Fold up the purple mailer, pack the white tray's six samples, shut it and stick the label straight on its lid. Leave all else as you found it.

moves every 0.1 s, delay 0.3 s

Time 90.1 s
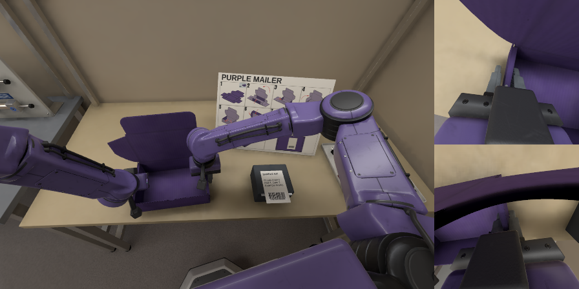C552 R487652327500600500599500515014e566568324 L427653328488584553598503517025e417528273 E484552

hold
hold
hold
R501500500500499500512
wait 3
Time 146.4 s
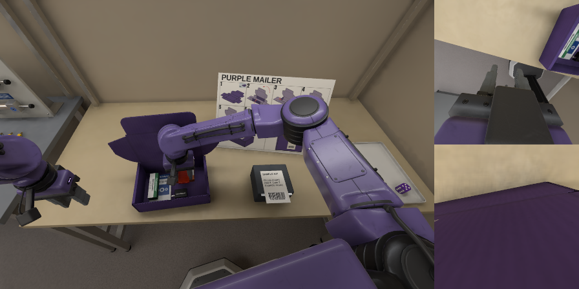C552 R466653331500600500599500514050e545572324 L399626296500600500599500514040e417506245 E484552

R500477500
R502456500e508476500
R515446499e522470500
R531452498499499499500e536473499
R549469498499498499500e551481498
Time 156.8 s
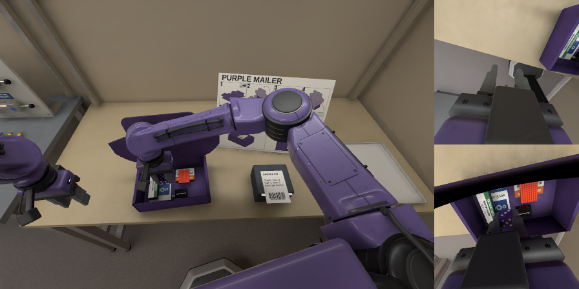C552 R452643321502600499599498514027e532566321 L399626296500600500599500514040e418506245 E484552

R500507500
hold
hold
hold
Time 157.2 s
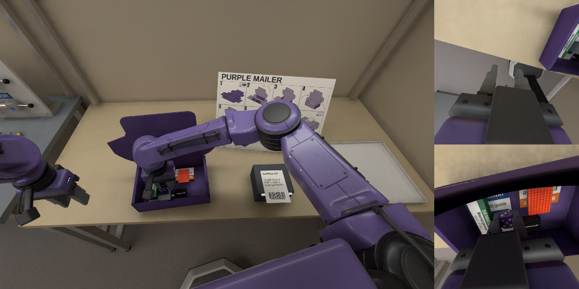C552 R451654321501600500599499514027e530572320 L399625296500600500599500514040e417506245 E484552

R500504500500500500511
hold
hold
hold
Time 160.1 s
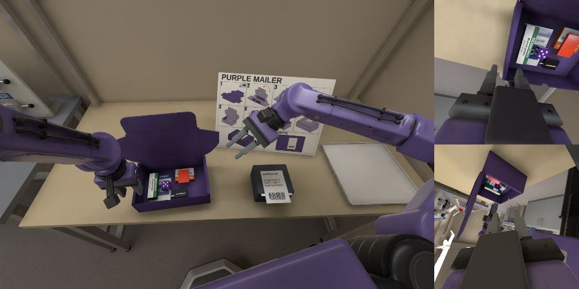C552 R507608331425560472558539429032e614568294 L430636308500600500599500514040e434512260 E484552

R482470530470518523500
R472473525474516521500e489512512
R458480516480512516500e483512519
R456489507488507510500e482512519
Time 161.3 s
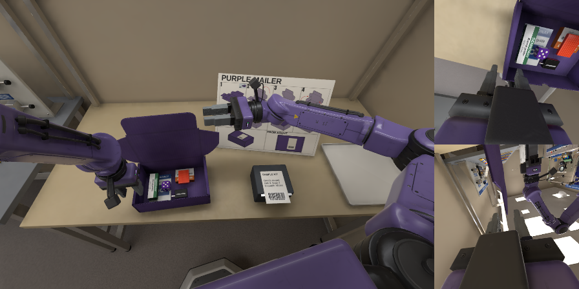C552 R486591348401500487513499401032e606576304 L430637308500600500599500514040e434512261 E484552

R479498497498500500488 L499521500500500500490
R493499499
L501500499
hold
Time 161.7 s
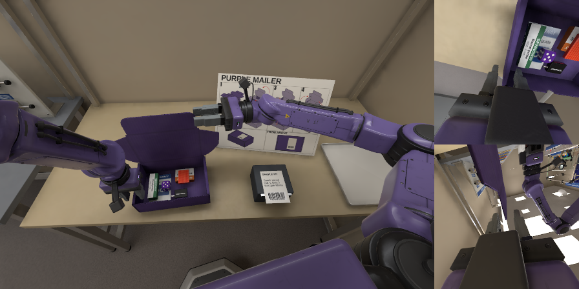C552 R478590346401500485515497401032e601576308 L430645308500600499599500515036e433517266 E484552

R500500500500500500480 L500500500500500500474
hold
hold
hold
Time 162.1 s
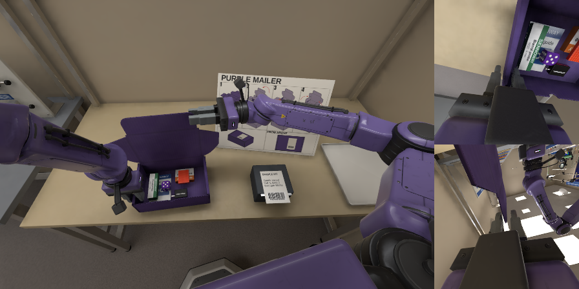C552 R476589346401500486515496401020e600576309 L430646308500600500599500514026e433518268 E484552

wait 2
R500501499502500500500
R500501493514500502500
R501502487529500504500
R502504482540500505500
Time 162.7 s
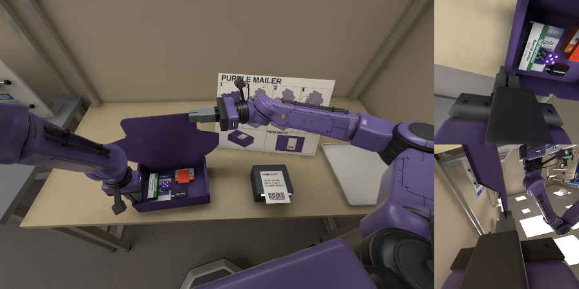C552 R476589346401500486514496401002e600576309 L430646308500600500599500514009e433518267 E484552

R502507482544500506500
R502509483544500506500
R502512485545500505500
R502514486545500505500e506514492
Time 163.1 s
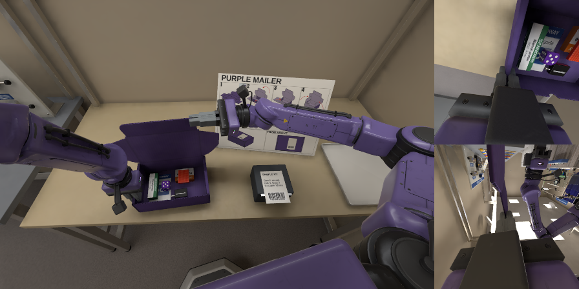C552 R477590341401500486513529405002e602577307 L430646308500600500599500514009e433518267 E484552

R502516488545500505500e505516492
R502517490545500506500
R501518492545500506500
R501520494545500505500
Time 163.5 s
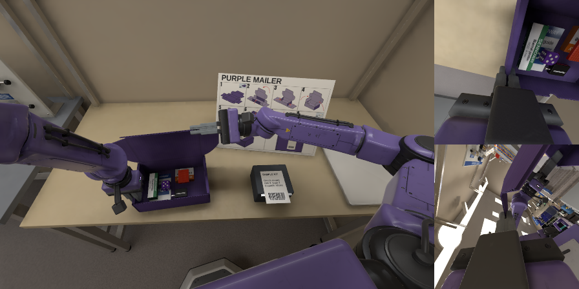C552 R478593335401499486509574433002e605581304 L430646308500600500599500514009e433518267 E484552

R500520497544500505500
R500520500544501505500
R500520502544501506500
R499519504544501506500
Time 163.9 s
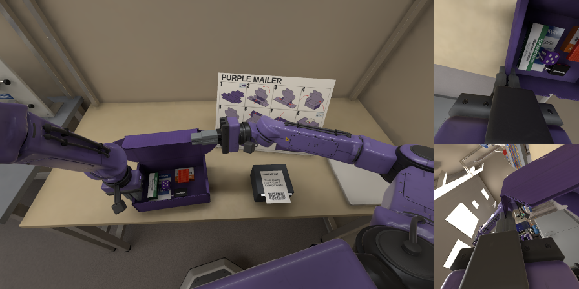C552 R478600332401499485502598481002e606586301 L430646308500600500599500514009e433518267 E484552

R499519507544500506500e494520497
R499517509544501505500e493520497
R498516512545501506500 L499500499
R498514513545501506500
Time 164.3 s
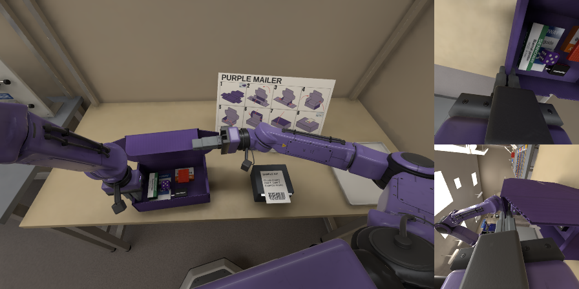C552 R478606333401499485495594533002e605592300 L430646308500600500599500514009e433518267 E484552

R498512514542501506500
R499507511530501504500
R500502505513501502500
R501496496491501499500
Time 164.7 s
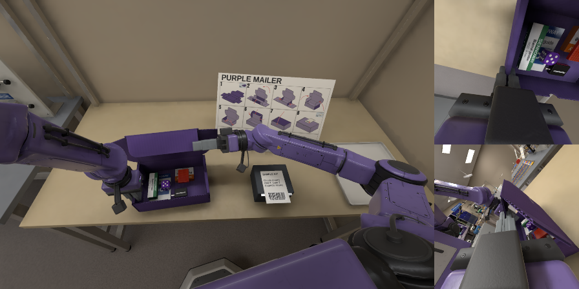C552 R478612337401500485488564576002e602599300 L430646308500600500599500515009e433518267 E484552

R502492490474500497500
R502488487463500495500
R502486487460499495500
R502484488459499495500
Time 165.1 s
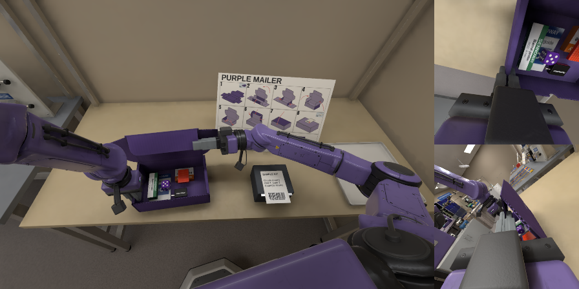C552 R477613338401500486489555582002e601601300 L430646308500600500599500514009e433518267 E484552

R502483489458499496500e506487500
R501482492458499496500e505487501
R501482495459499495500e504486502
R501481497459499495500e503485503
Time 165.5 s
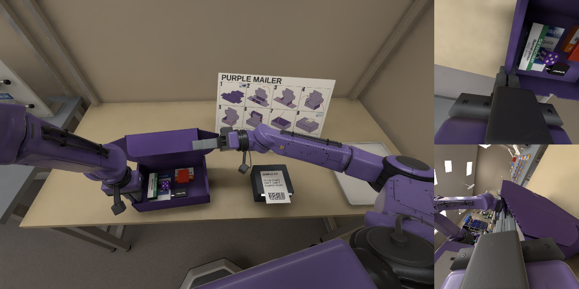C552 R478608334401501487494588548002e604595300 L430646308500600500599500514009e433517267 E484552

R501482499462499495524
R500488500474500496500
R500494500487500498500
hold
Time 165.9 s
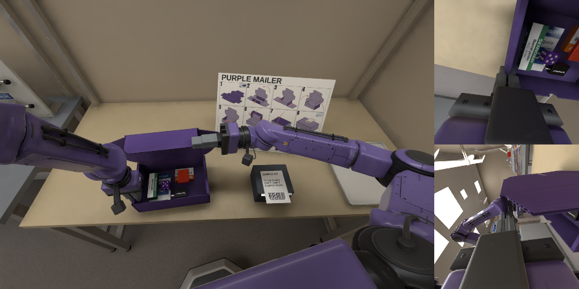C552 R478602333401500486500600499002e606590301 L430646308500600500599500514009e433517267 E484552

R504500500
R520500503
R538501506498500500500
R546506513487500499500
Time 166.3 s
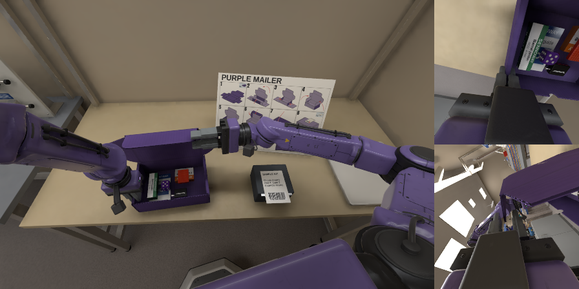C552 R478600333401500486503598481026e606587301 L430646308500600500599500514009e433517267 E484552

R543512518475500497495
R537517523465499496500
R533519524462499495490
R528521523461499495500
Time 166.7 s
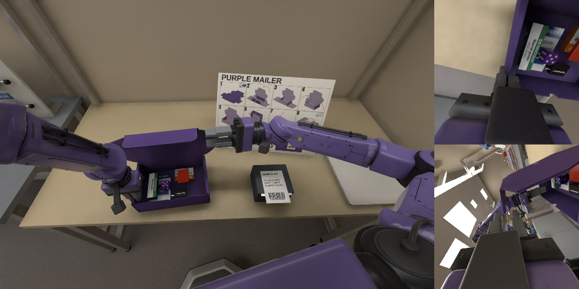C552 R490601335401500486504596474026e611584296 L430646308500600500599500514009e433518267 E484552

R521521522462500494500e496505504
R512523521462500494500
R504524520462500494500
R499525519461500495500
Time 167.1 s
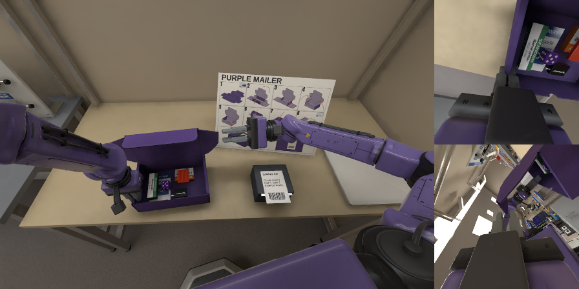C552 R502608344401500486509575434016e613582294 L430646308500600500599500514009e433517267 E484552

R496524518462501495497
R492523516463501495500
R488521514467501495500
R489514509478500496500
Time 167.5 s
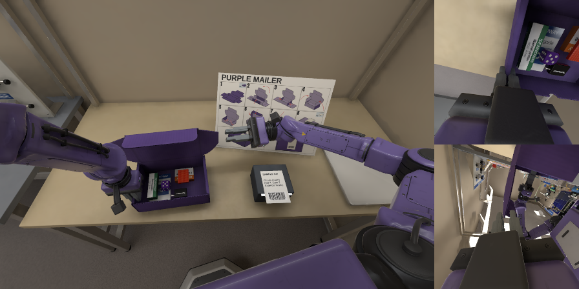C552 R503616350401500485514536408016e609585298 L430646308500600500599500514009e433517267 E484552

hold
hold
hold
hold
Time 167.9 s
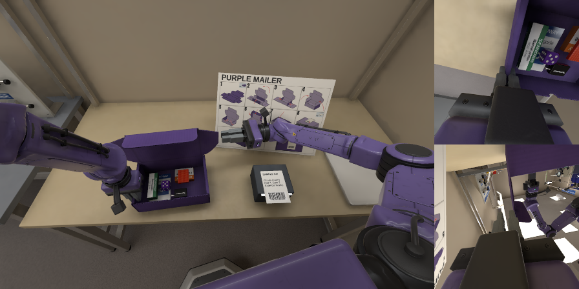C552 R500622355401500485515501401013e603588303 L430646308500600500599500514009e433517267 E484552

hold
R497500502
R492500503499499501500
R482500501
R475500497e490507506
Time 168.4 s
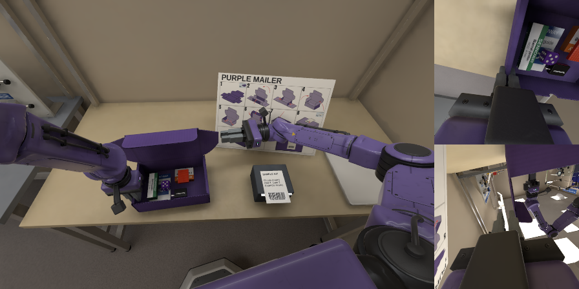C552 R500623355401500486514500401013e603588304 L430646308500600500599500514009e433517267 E484552

R479500490
R488500483
R494500480
R493500479500500500511
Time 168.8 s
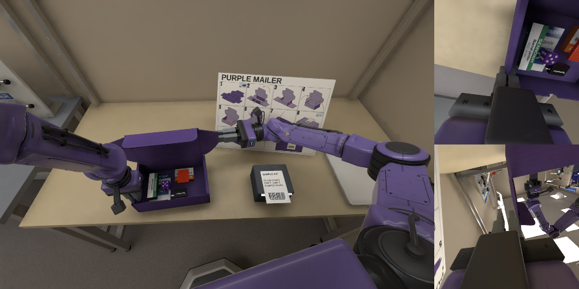C552 R494623355401499484516500401013e600589306 L430646308500600500599500514009e433517267 E484552

R488500481
R484500484500500500514
R479500485
R476500486500500500512
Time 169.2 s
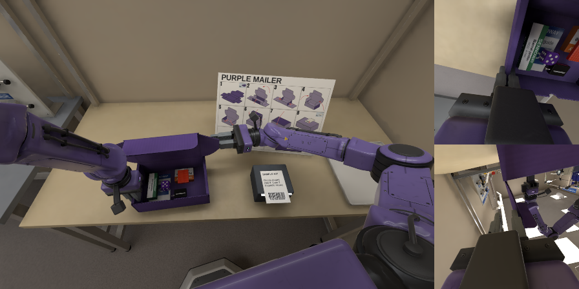C552 R491623349401499485515500401023e601589305 L430646308500600500599500513009e433517267 E484552

R473500488
R471499489500500500507
R470499493
R471499498500500500490
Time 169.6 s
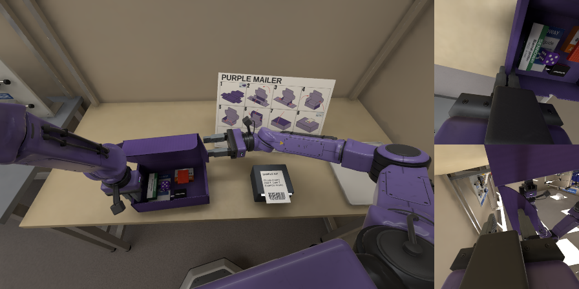C552 R484623344401500485515500401049e601590305 L430646308500600500599500513009e433517267 E484552

R475499503
R481500507500500500486
R489500507
R495500507500501500469
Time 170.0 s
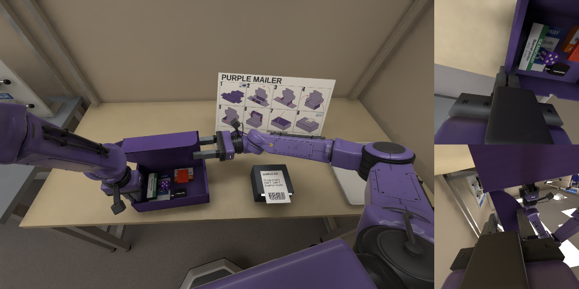C552 R475623342401500485515500401045e596592308 L430646308500600500599500515009e433517267 E484552

hold
hold
hold
L501500500500499499521
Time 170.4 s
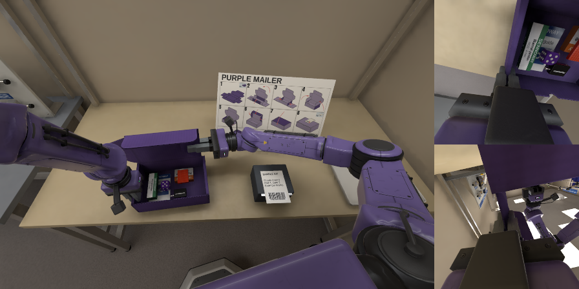C552 R471622344401499484516500401010e592592311 L430646308499600499599501513009e434517267 E484552

hold
hold
hold
L500497500
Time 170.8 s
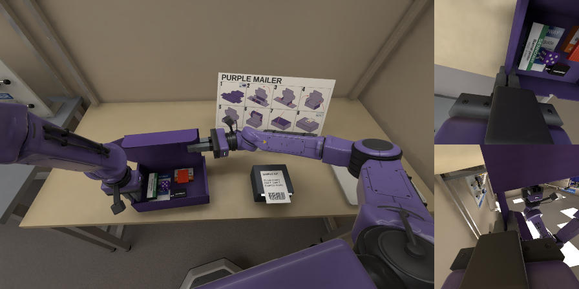C552 R471623344401499483517500401009e591592311 L430646308500600500599500513023e434518267 E484552

L499479500500499500500
L497462501500497499500
L490461503498489491500
L481474505495481481497
